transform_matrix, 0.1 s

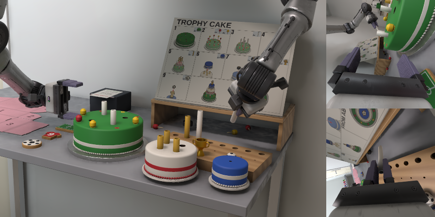R -144 -328 150, 77 -18 -61, -63 -35 -69, 14. L 148 96 110, -64 -77 0, 0 0 -100, 94. Base. Camera -1219 235 465, 92 -29 -26, -29 -96 4
right matrix: 0.088 -0.632 0.770 -0.144 -0.917 -0.354 -0.185 -0.328 0.389 -0.690 -0.610 0.150; gripper: 0.014
left matrix: -0.767 -0.001 -0.641 0.148 0.641 0.000 -0.767 0.096 0.001 -1.000 0.001 0.110; gripper: 0.094
base: 0.000 0.000 0.000

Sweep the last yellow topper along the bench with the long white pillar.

right matrix: 0.251 -0.480 0.840 -0.149 -0.698 -0.691 -0.186 -0.336 0.670 -0.540 -0.509 0.128; gripper: 0.010
left matrix: -0.767 -0.001 -0.641 0.148 0.641 0.000 -0.767 0.096 0.001 -1.000 0.000 0.110
